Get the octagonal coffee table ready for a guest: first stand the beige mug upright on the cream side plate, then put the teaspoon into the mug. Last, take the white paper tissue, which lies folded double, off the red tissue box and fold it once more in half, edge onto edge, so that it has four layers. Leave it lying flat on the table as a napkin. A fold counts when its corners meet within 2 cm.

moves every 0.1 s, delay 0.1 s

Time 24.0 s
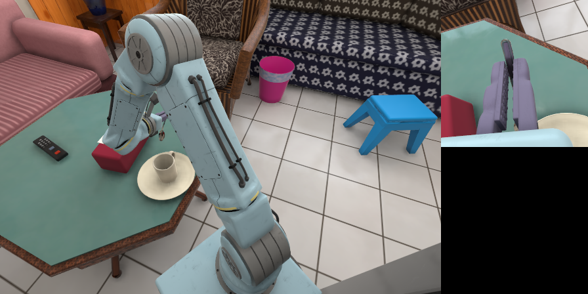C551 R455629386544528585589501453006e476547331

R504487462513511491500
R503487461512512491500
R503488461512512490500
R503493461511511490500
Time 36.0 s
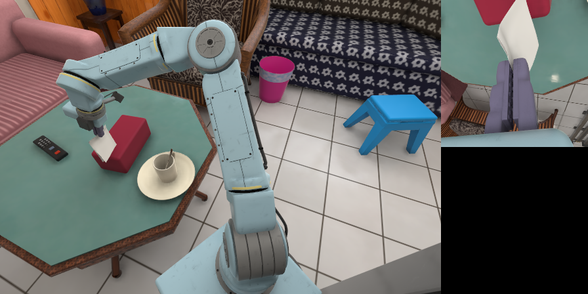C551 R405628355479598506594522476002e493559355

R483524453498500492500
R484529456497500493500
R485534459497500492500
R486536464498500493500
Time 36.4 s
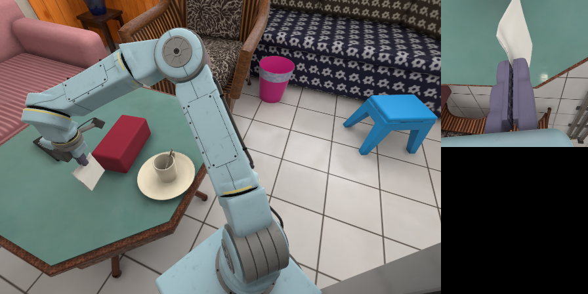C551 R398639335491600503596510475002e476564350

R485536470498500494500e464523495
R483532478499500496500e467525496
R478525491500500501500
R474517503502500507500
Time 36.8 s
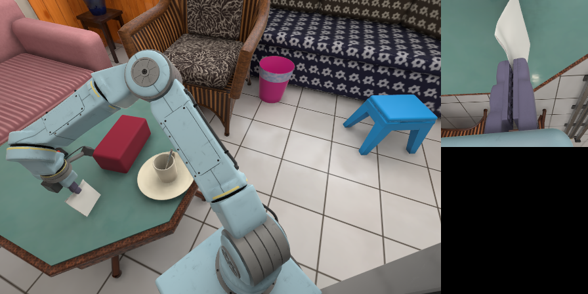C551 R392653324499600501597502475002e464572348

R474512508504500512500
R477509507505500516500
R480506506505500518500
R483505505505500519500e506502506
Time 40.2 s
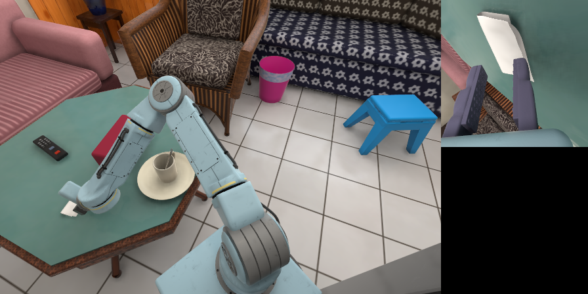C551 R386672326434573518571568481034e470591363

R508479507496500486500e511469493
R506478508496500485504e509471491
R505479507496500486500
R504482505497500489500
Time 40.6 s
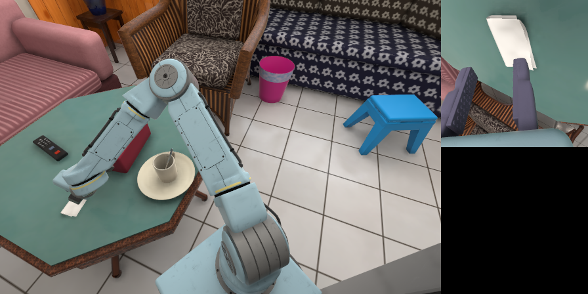C551 R389663329451586514583551478038e473578359

R503489503497500492500
R502495502498500495500
R501498501
R500500500500500500503
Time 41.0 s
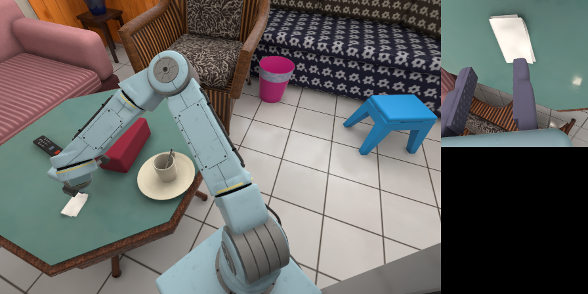C551 R389660330458590512587544477038e474575357

R500500500
hold
hold
hold
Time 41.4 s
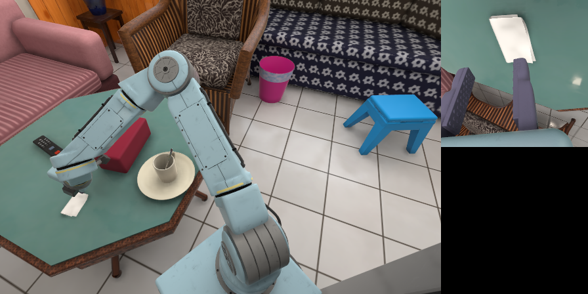C551 R389660330457590512587544477041e474575358

hold
hold
hold
hold
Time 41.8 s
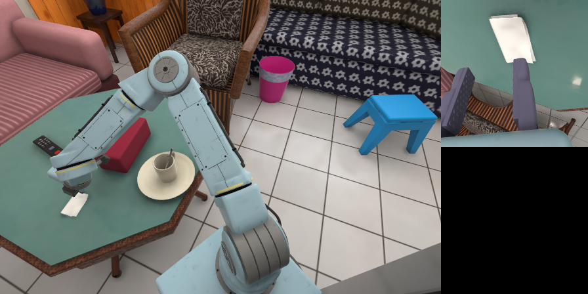C551 R389660330457590512587544477041e474575358

hold
hold
hold
hold
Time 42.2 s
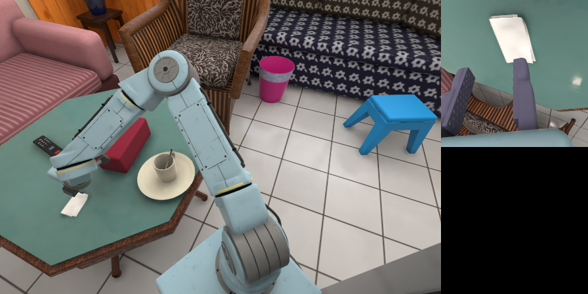C551 R389660330457590512587544477041e474575358

done
